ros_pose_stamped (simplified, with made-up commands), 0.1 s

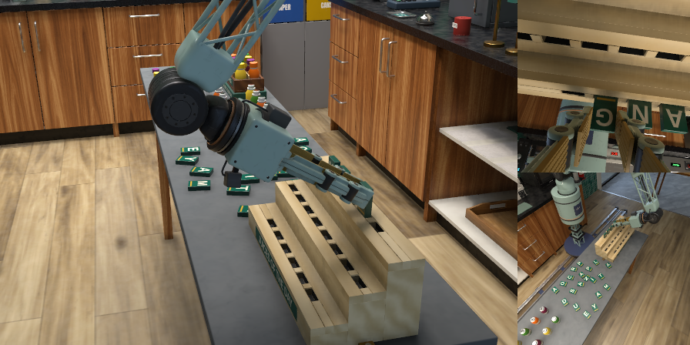R 660 -78 188, -85 -1 -53, 0 -100 1, 35. Camera 1034 858 642, -20 -90 -39, -97 23 -2
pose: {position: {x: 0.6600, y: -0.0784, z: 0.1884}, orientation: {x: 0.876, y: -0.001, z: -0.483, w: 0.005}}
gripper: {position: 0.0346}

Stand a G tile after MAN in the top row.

pose: {position: {x: 0.6600, y: -0.0785, z: 0.1834}, orientation: {x: 0.876, y: -0.001, z: -0.482, w: 0.005}}
gripper: {position: 0.0251}
